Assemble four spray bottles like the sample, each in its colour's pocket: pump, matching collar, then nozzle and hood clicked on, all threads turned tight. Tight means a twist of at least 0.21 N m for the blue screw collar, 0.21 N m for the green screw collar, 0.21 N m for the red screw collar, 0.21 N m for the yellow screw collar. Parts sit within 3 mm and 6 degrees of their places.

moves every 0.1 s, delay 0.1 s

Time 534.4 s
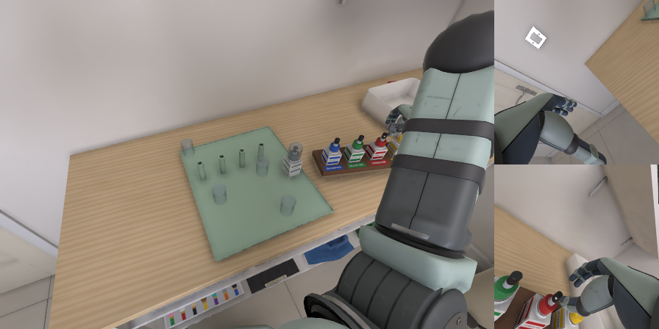C549 R603615382498595532523470593027t513520605i520559605m505559606r492534555e561532313 L373602269501600500553499416081t513510603i518411604m503411605r489410602e435511233 E467548

Rt533521493i502528497m500517504r500499514
Rt542538480i502545489m500541499r497521540
Rt531549467i502549478m499555487r494565540
Rt503551462i500531482m499550478r494583515
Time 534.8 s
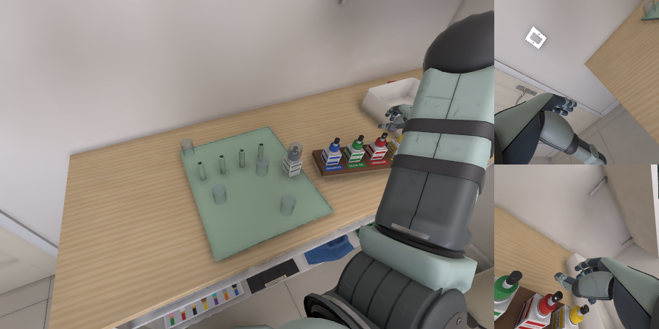C549 R603615382498595531523470593034t551544595i522594601m505587609r490540584e561532313 L373602269501600500554499416081t513510603i518411604m503411605r489410602e435511233 E467548

Rt491534473i500515488r497565491
Rt492516486i500506494m499508494
Rt494503499i497495505m499494505r500509493
Rt497489507i492470520m499463517r500485509
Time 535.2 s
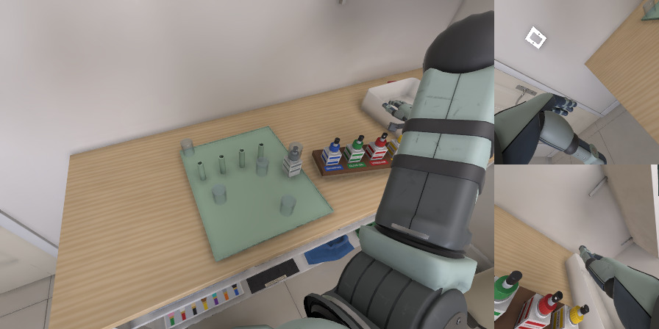C549 R603615382498595531523470593024t551585562i522618584m504625590r486616587e561532313 L373602269501600500554499416081t513510603i518411604m503411605r489410602e435511233 E467548

Rt491477512i492441523m500427502r503441510
Rt482465508i496432513m502424472r506420482
Rt475463498i499454503m502450457r505437461
Rt480473495r503473460
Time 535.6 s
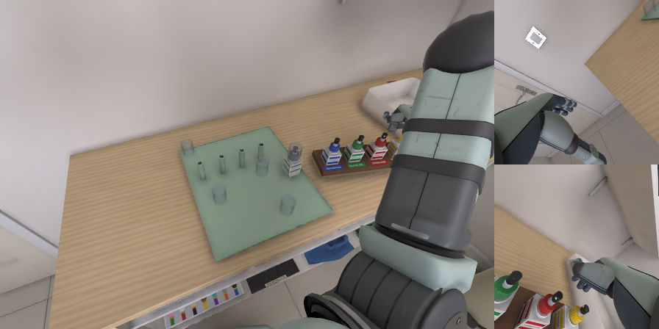C549 R603615382498595531523470593000t536560574i514556608m504544585r489546587e561532313 L373602269501600500554499416081t513510603i518411604m503411605r489410602e435511233 E467548

Rt487484496i500493498r501495480
Ri500497499r500500493
Rt498498499i500496499r500500497
R500502499t499499499
